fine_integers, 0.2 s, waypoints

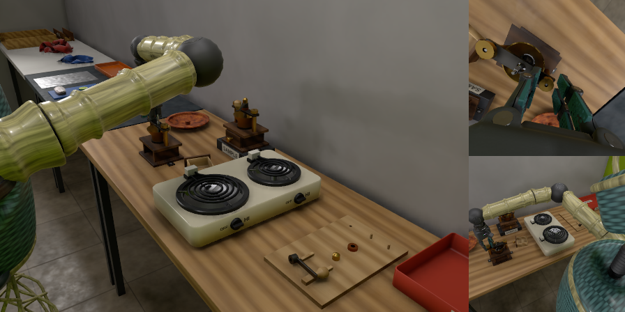R 687 267 154, 1 0 -100, -17 98 0, 34. Base. Camera 22 -1004 667, 57 69 -44, 77 -64 -1
68740,26696,15410,-2748,31226,68,3366,0,0,0

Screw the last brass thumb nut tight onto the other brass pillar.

68674,26681,15418,-6602,30658,88,3368,10,1,0
